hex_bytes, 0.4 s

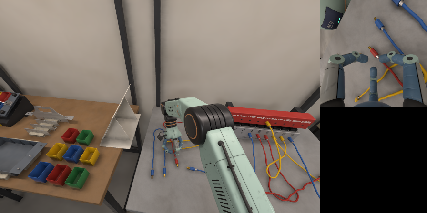R 81 657 365, 14 78 -61, -19 62 76, 28, tips 0 -22 133, 19 11 133, -19 11 132. Base. Camera 1565, 0 66 75, 100 0 0

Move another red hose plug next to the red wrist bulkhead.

7CF7D69E18018888B0CD8800800800800800800800800800800800800
